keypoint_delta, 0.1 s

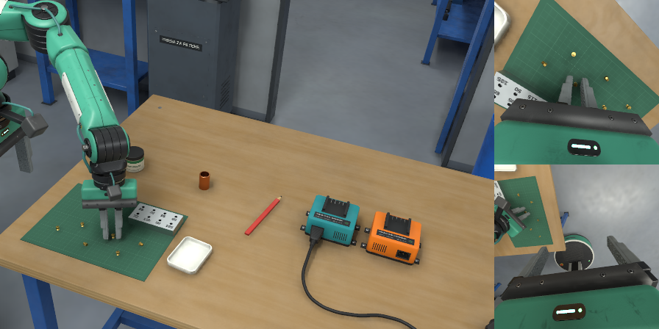R -338 543 650, 0 100 0, -25 0 -97, 110. L -226 820 849, 3 98 -21, -99 0 -15, 16. Camera 1703, 5 58 81, 100 -9 0

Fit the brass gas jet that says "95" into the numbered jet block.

R500500500500500500500500500 L500500500506501501494501499
